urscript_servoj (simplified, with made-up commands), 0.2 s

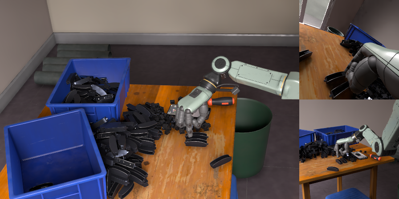R joints 82 33 64 50 -76 -62, 348 -621 48, 30 -1 -95, 89 -36 29, 0, tips 28 53 97, 23 57 149, 7 53 90, -13 48 80. Torso joints 466. Camera 1489 104 1058, -66 -52 -54, -57 82 -8
servoj([1.4332, 0.5835, 1.1183, 0.8691, -1.3208, -1.0880])
rq_move(255)
set_thumb([0.028, 0.053, 0.097])
set_index([0.023, 0.057, 0.149])
set_middle([0.007, 0.053, 0.090])
set_ring([-0.013, 0.048, 0.080])
set_torso([0.466])

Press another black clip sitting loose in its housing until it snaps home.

servoj([1.4322, 0.5821, 1.1218, 0.8666, -1.3200, -1.0875])
set_middle([0.007, 0.052, 0.090])
